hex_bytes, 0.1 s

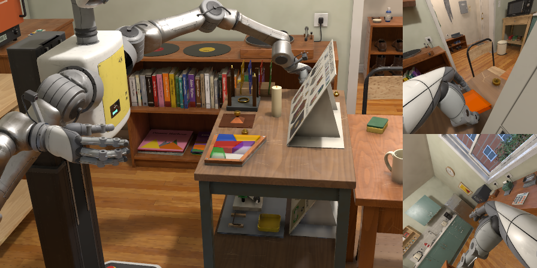R -213 483 1054, 92 10 37, 37 3 -93, 104, tips 9 -10 133, 25 112 135, 7 113 135, -11 113 131. L 424 803 2113, 34 92 -19, -49 0 -87, 33, tips 13 -17 134, 16 -84 136, 7 -48 68, -11 -45 61. Base. Camera 827, -2 42 91, 100 5 0

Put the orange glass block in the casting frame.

8027FD80680080080000080080080080080080080080080080080080084A808754800800800D4080D7B27E680A8437E6800800800800800800800800800
